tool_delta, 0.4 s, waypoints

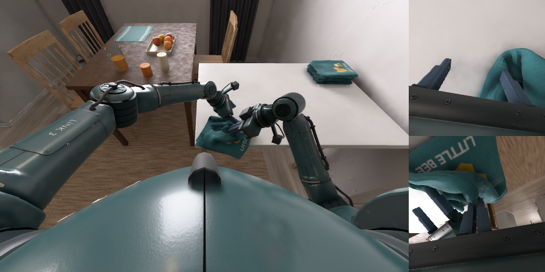R 110 418 332, -50 81 29, -49 1 -87, 4. L 145 477 469, 66 74 15, 10 11 -99, 90. Base. Head 0 54. Camera 1286, 0 81 58, 100 0 0

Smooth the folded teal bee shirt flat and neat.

R489490506500500500501 L494483493510500501499
